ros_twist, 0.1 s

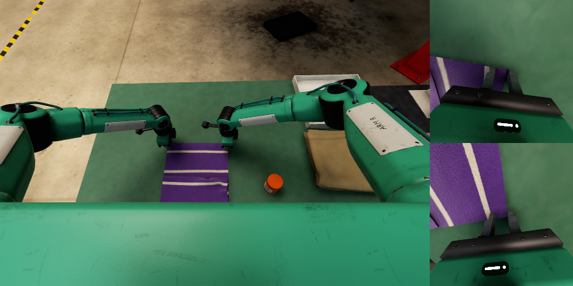R 570 -51 796, 1 0 -100, 100 -1 1, 28. L 574 212 796, 0 0 -100, 100 1 0, 29. Base. Head 0 60. Camera 122 1 1603, 49 0 -87, 0 -100 0

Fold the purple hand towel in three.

right_twist: {linear: {x: 0.006, y: 0.001, z: -0.005}, angular: {x: 0.00, y: 0.00, z: 0.00}}
right_gripper: {position: 0.027}
left_twist: {linear: {x: 0.002, y: -0.005, z: -0.003}, angular: {x: 0.00, y: 0.00, z: 0.00}}
left_gripper: {position: 0.026}
cmd_vel: {linear: {x: 0.000, y: 0.000}, angular: {z: 0.00}}
head: {pan: 0.00, tilt: 0.00}
